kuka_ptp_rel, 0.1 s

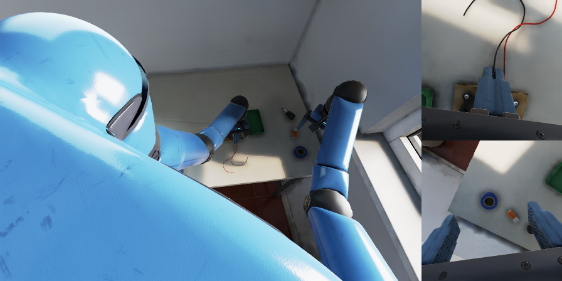R joints -22 39 71 0 -109 22, 605 1 282, 0 0 -100, 0 100 0, 94. L joints 10 21 55 9 -88 37, 502 256 46, -17 -19 -97, -75 66 0, 3. Torso joints 832. Camera 78 43 938, 34 30 -89, 67 -74 0

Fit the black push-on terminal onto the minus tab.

R: PTP_REL {A1 -0.01, A2 0.03, A3 -0.08, A4 0.00, A5 0.03, A6 0.01}
L: PTP_REL {A1 0.03, A2 0.17, A3 -0.31, A4 0.00, A5 0.13, A6 -0.05}
L: GRIP(0.0)
